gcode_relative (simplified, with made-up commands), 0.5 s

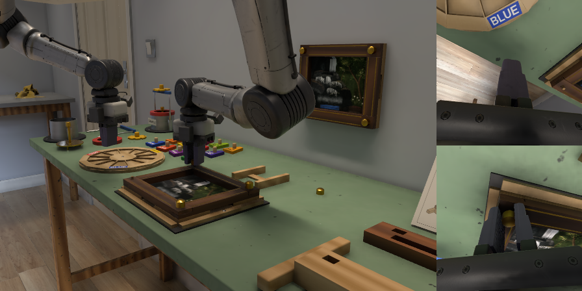R 371 26 54, 0 0 -100, 2 -100 0, 17. L 280 230 99, 0 0 -100, 0 -100 0, 0. Base. Camera -458 -497 325, 85 47 -23, 48 -88 0

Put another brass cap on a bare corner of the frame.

T1 G91 G1 X-0.2 Y0.3 Z-2.6 A0.0 B0.0 C0.0 S35.8
